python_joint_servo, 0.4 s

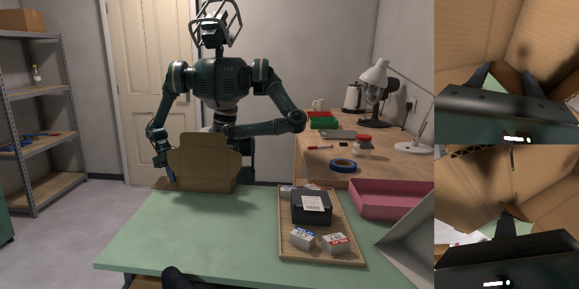R joints 10 24 -24 107 35 -69 34, 472 -128 876, 45 40 -80, -3 90 43, 0. L joints 51 33 -91 114 8 -88 5, 447 108 890, 67 11 -73, -73 -10 -68, 71. Torso joints 483. Base. Camera 1531 297 1393, -93 -20 -31, -20 98 -3
right.servo_j([0.182, 0.426, -0.426, 1.870, 0.609, -1.203, 0.592])
right.gripper.move(0.000)
left.servo_j([0.885, 0.568, -1.581, 1.986, 0.143, -1.531, 0.089])
left.gripper.move(0.071)
torso.move(0.483)
base.move(0.000, 0.000, 0.000)

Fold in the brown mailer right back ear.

right.servo_j([0.259, 0.264, -0.620, 1.870, 0.272, -1.379, 0.734])
left.servo_j([0.881, 0.567, -1.575, 1.966, 0.180, -1.505, 0.082])
left.gripper.move(0.069)
